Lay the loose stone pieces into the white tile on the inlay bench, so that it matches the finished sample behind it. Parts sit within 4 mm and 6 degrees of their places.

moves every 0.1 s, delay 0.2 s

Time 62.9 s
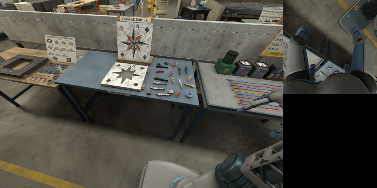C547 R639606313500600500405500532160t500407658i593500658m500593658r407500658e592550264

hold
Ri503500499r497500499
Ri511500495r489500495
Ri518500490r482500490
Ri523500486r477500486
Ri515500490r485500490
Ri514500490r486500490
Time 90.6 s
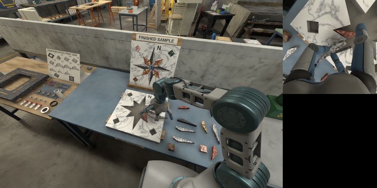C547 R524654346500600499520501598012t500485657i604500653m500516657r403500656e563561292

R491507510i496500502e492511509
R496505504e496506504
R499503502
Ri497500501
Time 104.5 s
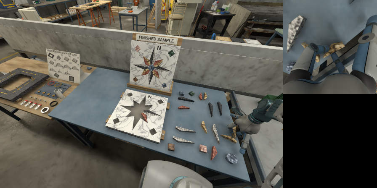C547 R649668320500600500594500467015t500485658i624500639m500518657r376500638e612565270

Rt500503498m500495497
Rt500506496i497500503m500490494r503500503
Rt500509495i493500506m500486493r507500506
R500499500i493500506r507500506
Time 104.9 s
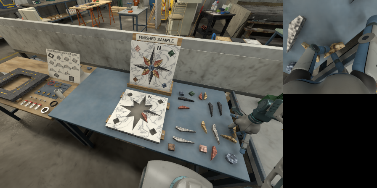C547 R649668320500600500594500467012t500487657i624500639m500517657r376500639e612565270

R500497500i493500506r507500506
R500494500i493500505m500487493r507500505
R499489500i493500505r507500505
R498481501500499500500t500509495i493500505m500486493r507500505
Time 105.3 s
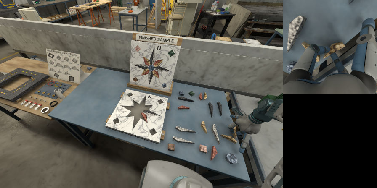C547 R649667320500600500594500467010t500487657i616500645m500516657r384500645e612565270

R494474502500496500500i493500505r507500505
R481474507500489500500i494500504r506500504
R465479513500481500500i498500501r502500501
R455487517500475500500t500508496i501500499r499500499
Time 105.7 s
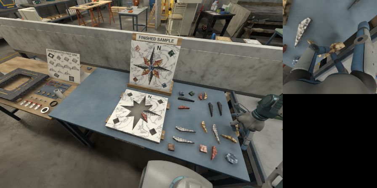C547 R647659321500600500595500469009t500488657i609500650m500516657r391500650e610562268

R451494518500473500500i500500499r500500499
R449499518499472500500i498500501r503500501e482498506
R449500518499472500500i495500503r505500503e483500507
R450500517500472500500i494500503r507500504
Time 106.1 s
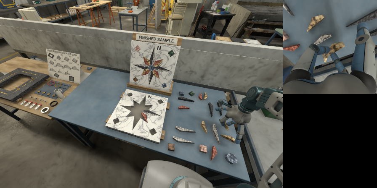C547 R627653329500600501600500508010t500488657i606500651m500516657r394500651e602558268

R450500518500472500500
R449500518500472501500
R449500518500472501500i497500501
R449500518500472500500
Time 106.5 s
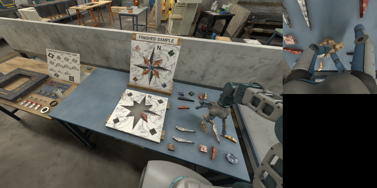C547 R605653337501600500587499549010t500488657i600500655m500516657r400500655e594557271

R449500518500472500500
R449500518500472501500
R450499518500473501500
R450499518500473500500e481508518
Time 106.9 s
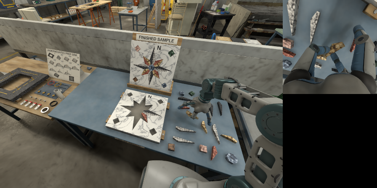C547 R583653345500600500559500581010t500488657i598500656m500516657r401500656e587557278

R449500518500472500500
R450500517500472500500
R450500519501472501500
R450500519500472501500
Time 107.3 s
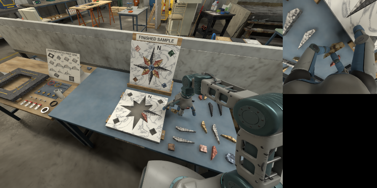C547 R561653353500600500520500598010t500488657i598500656m500516657r401500656e579560288

R450500518500472500500
R450501518501473500500
R451502517501474500500
R457503515500476500500
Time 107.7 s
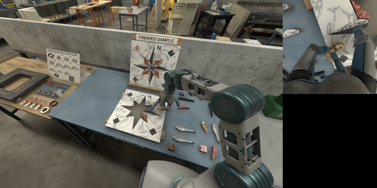C547 R539653361500600500477500597010t500488657i598500656m500516657r401500656e569564298

R463504513500479500500
R471505510501484501500e483512514
R479507507501488501500
R488507504500493500500
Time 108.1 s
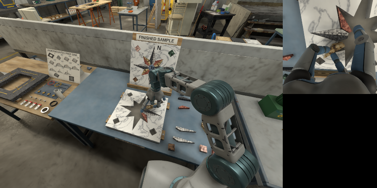C547 R523655367501600500448501586010t500488657i598500656m500516657r401500656e558568308

R494506503500497500500
R498503501
hold
hold
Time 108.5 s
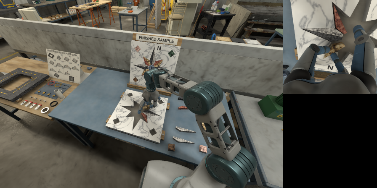C547 R516658370500600500438500578010t500488657i598500656m500516657r401500656e554572312

R500500500
hold
R500501498501501501500
R500503497502502501500
R500504498
